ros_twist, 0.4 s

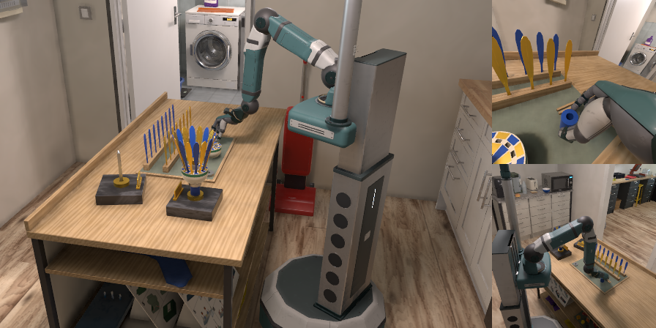R 571 116 45, 21 45 -87, 91 -42 0, 26, tips 16 18 125, 15 76 125, 6 44 74. Base. Camera -770 1526 882, 57 -69 -45, -76 -64 3

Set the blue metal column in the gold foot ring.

twist: {linear: {x: 0.000, y: 0.000, z: 0.000}, angular: {x: 0.00, y: 0.00, z: 0.00}}
gripper: {position: 0.015}
thumb: {thumb_x: 0.000, thumb_y: 0.024, thumb_z: -0.001}
index: {index_x: 0.000, index_y: -0.018, index_z: 0.000}
middle: {middle_x: 0.000, middle_y: 0.000, middle_z: 0.000}
cmd_vel: {linear: {x: 0.000, y: 0.000}, angular: {z: 0.000}}
